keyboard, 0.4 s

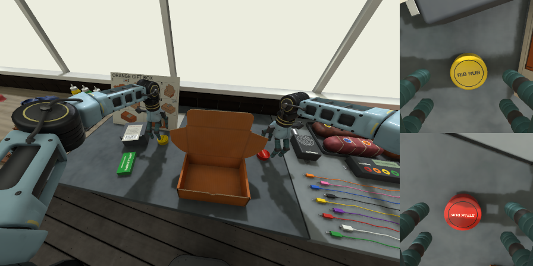R 323 458 400, 0 100 -2, 13 -2 -99, 78, tips 18 -46 131, 19 48 131, -19 47 131, -19 -48 131. L -203 453 500, 0 100 0, 20 0 98, 74, tips 18 45 131, 19 -45 131, -19 -46 131, -19 46 131. Base. Head 6 43. Camera 534, 0 68 73, 100 0 0

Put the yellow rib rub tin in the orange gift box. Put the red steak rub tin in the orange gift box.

R> a7 f42 w2 x15 thumb 0 6 0 index 0 -6 0 middle 0 -6 0 ring 0 4 0 L> d2 f44 w2 x15 thumb 0 -6 0 index 0 6 0 middle 0 6 0 ring 0 -6 0
